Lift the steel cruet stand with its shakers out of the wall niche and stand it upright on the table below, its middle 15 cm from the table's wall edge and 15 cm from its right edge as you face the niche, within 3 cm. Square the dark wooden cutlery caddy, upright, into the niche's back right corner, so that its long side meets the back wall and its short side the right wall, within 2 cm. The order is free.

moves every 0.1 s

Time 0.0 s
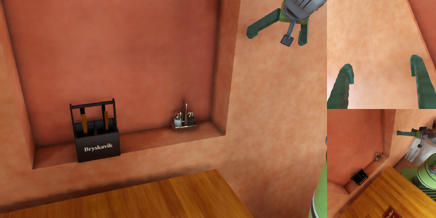C527 R592559500513550585402491520140e635446393

R500500500500500500492
R499500499499500501500
R496501498498499502484
R492503495497498503500
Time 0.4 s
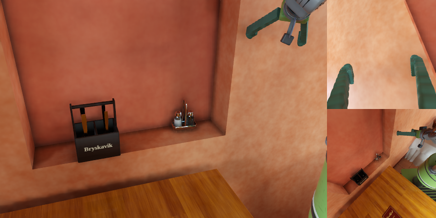C527 R591559499511552585402490520139e636446392

R488504493494497505475
R482504490492495509500
R477504487491494512478
R473503486490494513500
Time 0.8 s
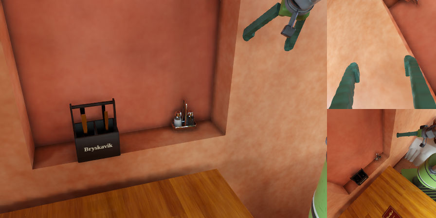C527 R584561495500561579403480515112e643446388

R470502488490494514487
R472501491491496516500
R474501493491497517487
R476502496491498516500
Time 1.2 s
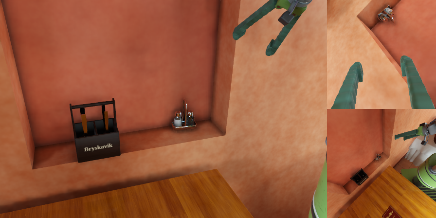C527 R570561490477570568411457514091e647446384

R479503498491500516488
R482505501490501516500
R484507503490502516488
R485509504491503516500
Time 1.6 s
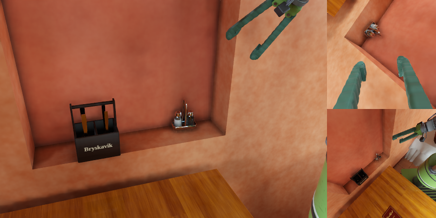C527 R562564491462572558424440524075e645446385

R487510505491503516488
R489511504490504515500
R489512504489505514488
R488514503489505514500
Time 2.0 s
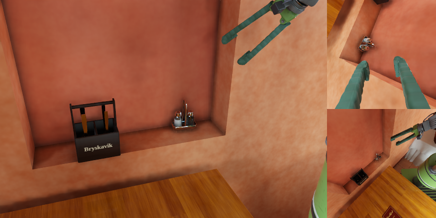C527 R556569493449570550441430539059e639446392

R489515502489505514487
R490516502489507513500
R490517502488508512500
R489518501488509511500
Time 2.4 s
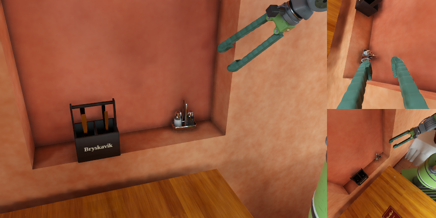C527 R552577494441568543461429558049e633447402

R490518501489510510500
R490518501490511509500
R490518502490512508500
R490518503490513507500
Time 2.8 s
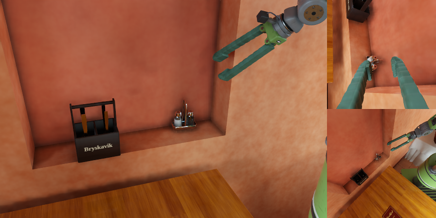C527 R547585495440567543482435574049e627449412

R491517503490514507500
R491515502491515507500
R490514503492515506500
R490514504493516506500
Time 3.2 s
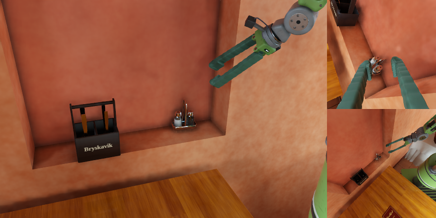C527 R543592496443567548506446584049e620452418

R491513504493516506500
R491511505494516506500
R491509506494516506500
R491510506495516505500
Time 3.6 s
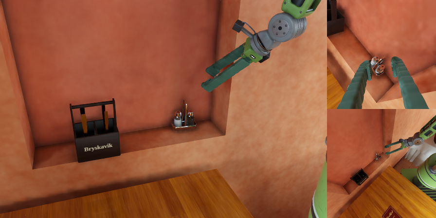C527 R539596498449567554529454584049e612455421

R491509507495516505500
R492509508495517505500
R492509508495517505500
R491509508496517506500
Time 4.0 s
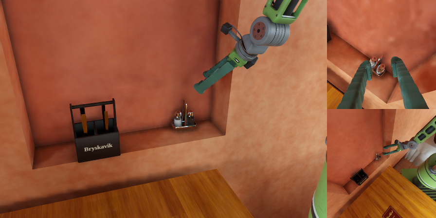C527 R535601502460568561555465575049e603458422

R491509509496517506500
R491509509495517506500
R491509509495517506500
R491510510495517506500
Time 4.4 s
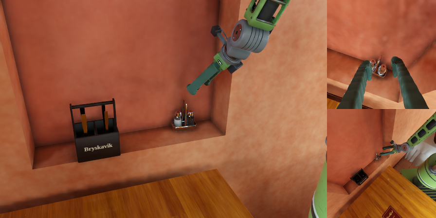C527 R530605506470570565576476560049e595463423

R490509510496516507500
R490509510496516507500
R490509511496517507500
R490508511496517507500
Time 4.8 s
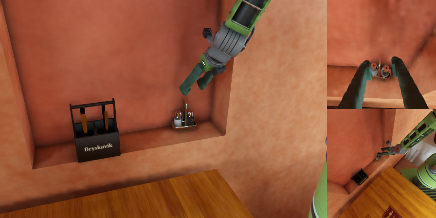C527 R526609510480571567591488539049e587468426

R491508510497516507500
R492508508497514507500
R493507506497511505500
R495504504498508504500
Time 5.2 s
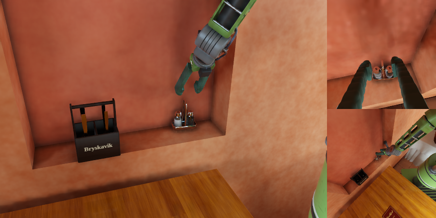C527 R522612514487573567598498521049e581473428

R497503502499505503500
R498501502
R499500501500501500500
R500500500
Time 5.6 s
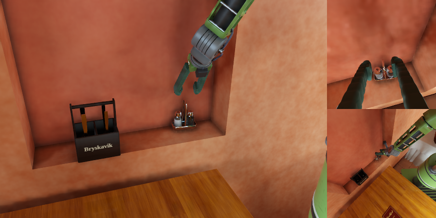C527 R522613514489573567599500517049e580475428

hold
R500500500500500500490
R500503502
R500507503500500500480
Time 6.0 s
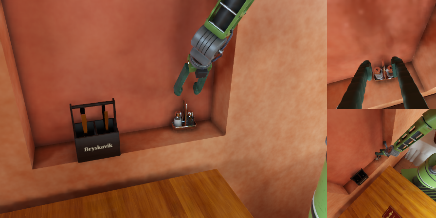C527 R522614515489573567599500517049e579475428

R499514506
R499522509500499500477
R499528511
R498530512500500501491
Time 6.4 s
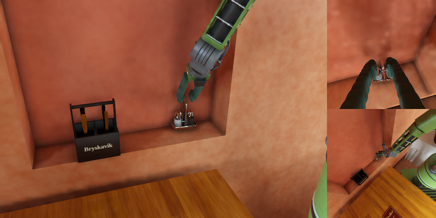C527 R521624519489574567598500517022e575481433

R498527512
R499522510
R499515508
R499509505
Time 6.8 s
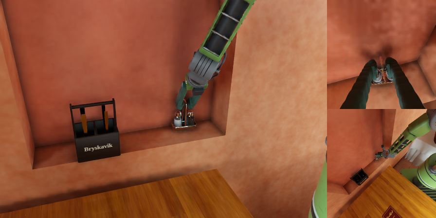C527 R521633523488573567599500517022e571489438

R499504502
hold
hold
R500500500500500500478
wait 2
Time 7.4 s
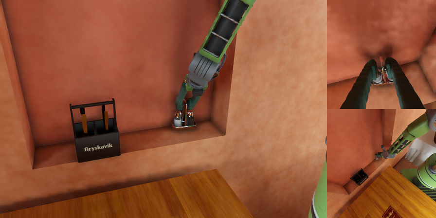C527 R521633523488573567599500517022e571490439

hold
hold
hold
hold
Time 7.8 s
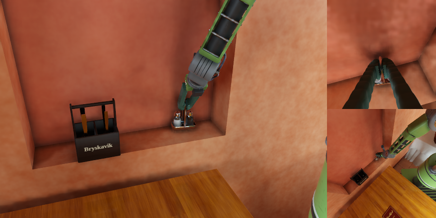C527 R521633523488573567599500517002e571490439

hold
hold
R500497500
R500494500
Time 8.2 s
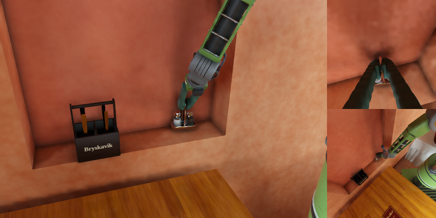C527 R521633523488573567598500517001e571490439

R501489498
R502485494
R502485492
R503489492
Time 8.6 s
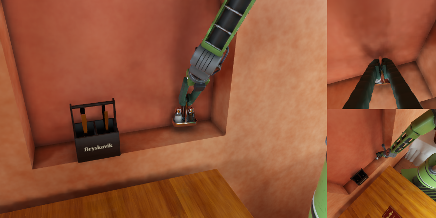C527 R521627521488573567598500517001e573485436

R502494495
hold
hold
R500499499
R500499496500498500500
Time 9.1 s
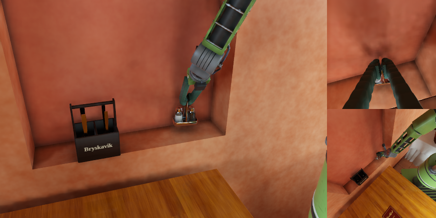C527 R522626520488573567599500517001e574484435

R500499491500496500500
R502499484501493500500
R503499476500489500500
R504500468500486500500
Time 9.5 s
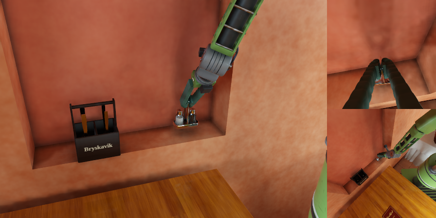C527 R522626513480573566596500528001e576481433

R505500464500484499500
R505500461499483499500
R504500461499482499500
R504501461499482500500
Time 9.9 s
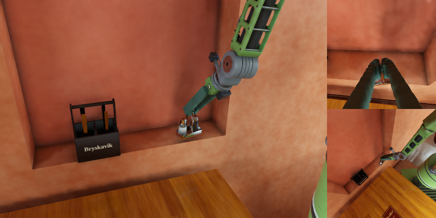C527 R524626496465573559586500552001e580475430

R504503461499482500500
R503507463500482500500
R502510464500482500500
R502514465499482499500
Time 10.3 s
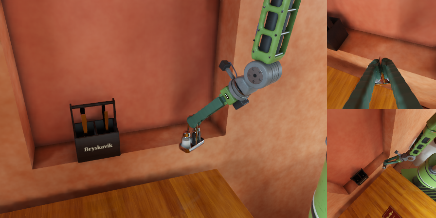C527 R526629481452573549571500570001e582474430

R502517466499481499500
R501518466500481500500
R501518467500482501500
R501519467499482500500
